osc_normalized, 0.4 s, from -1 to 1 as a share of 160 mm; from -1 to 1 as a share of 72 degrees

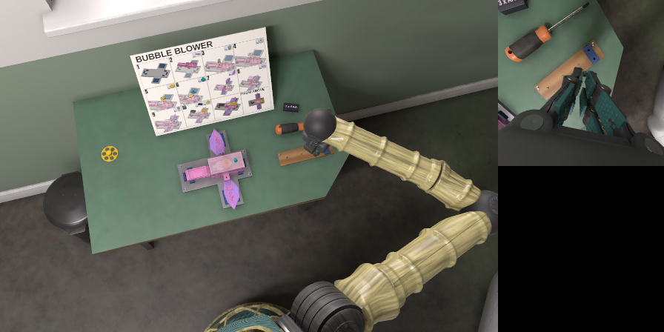R 454 -575 857, 4 -17 -98, -97 -23 0, 8. Base. Camera 155 -78 2141, 28 -21 -94, -61 -79 0

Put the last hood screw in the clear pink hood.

[0.221, 0.639, 0.074, 0.003, -0.001, 0.272, 0.89, -0.001, 0.000, -0.001]
